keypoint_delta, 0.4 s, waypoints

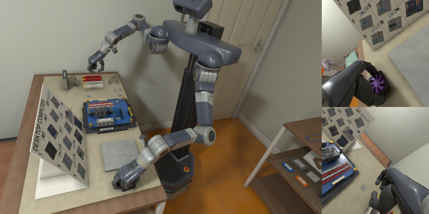R -330 615 1150, 0 100 0, -81 0 -58, 9, tips 17 30 107, 18 65 108, 7 43 74, -10 41 66, -21 39 59. L -40 773 496, 0 100 0, 92 0 40, 66, tips 15 -5 124, 24 -85 125, 6 -87 125, -10 -40 66, -21 -39 59. Base. Camera 797, 8 58 81, 99 -14 0

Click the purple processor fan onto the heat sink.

R501499500503500504496500498t500500500i500501500m500500500r500500500l500500499 L501500500492500497509501505t499497500i500504500m500508500r500500500l501500499 B500500500
